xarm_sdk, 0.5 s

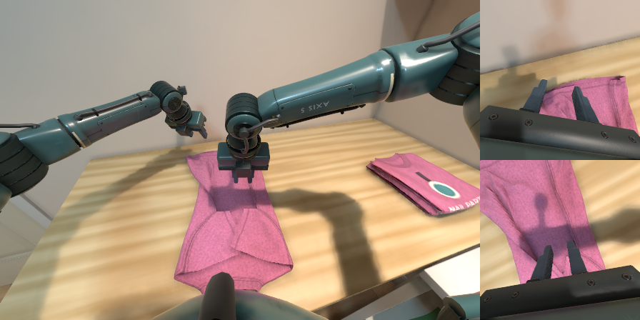R 445 -47 875, 26 -3 -96, -10 -100 1, 26. L 675 95 884, 53 -19 -82, -31 -95 2, 45. Base. Camera 115 -8 1204, 78 -7 -63, -9 -100 0
right.set_servo_cartesian([445.4, -46.6, 874.6, 179.6, -15.2, -5.6])
right.set_gripper_position(201)
left.set_servo_cartesian([675.4, 94.9, 883.7, 178.7, -34.4, -17.6])
left.set_gripper_position(350)
base.move(0.0, 0.0, 0.0)

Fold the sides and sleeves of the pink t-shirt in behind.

right.set_servo_cartesian([366.6, -26.9, 848.4, 179.8, -8.5, -13.8])
right.set_gripper_position(245)
left.set_servo_cartesian([669.0, 101.9, 881.4, 179.0, -33.5, -16.4])
left.set_gripper_position(389)
